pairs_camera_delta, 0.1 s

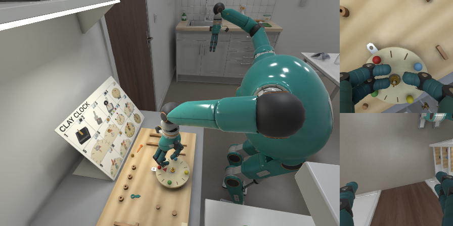R 322 -483 1250, 3 79 61, -37 57 -73, 126, tips 0 -75 146, 12 74 147, -12 74 147. L -4 192 693, -4 82 57, 80 -32 51, 17, tips 0 18 129, 12 -16 130, -12 -16 130. Base. Camera 645, -3 -79 -61

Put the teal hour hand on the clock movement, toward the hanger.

R: position x=+0 y=+0 z=+0 | L: position x=-33 y=+22 z=-23 rotation rx=+0.9 ry=-13.0 rz=-10.3 grip=-1 thumb thumb_x=+0 thumb_y=+0 thumb_z=+0 index index_x=+0 index_y=+0 index_z=+0 middle middle_x=+0 middle_y=+0 middle_z=+0 | base forward=+0 left=+0 turn_left=+0.0
